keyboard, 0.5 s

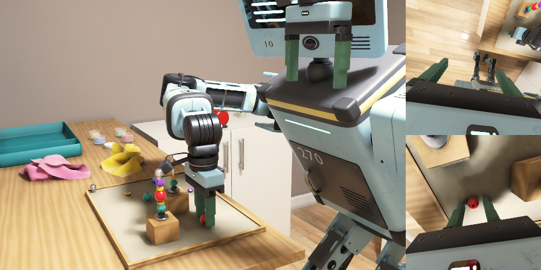R -7 417 859, 1 100 0, -43 0 90, 41. L 189 83 698, 0 100 0, -43 0 90, 110. Base. Camera 445, -1 25 97, 100 3 0

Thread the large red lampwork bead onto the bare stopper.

R> r1 x25
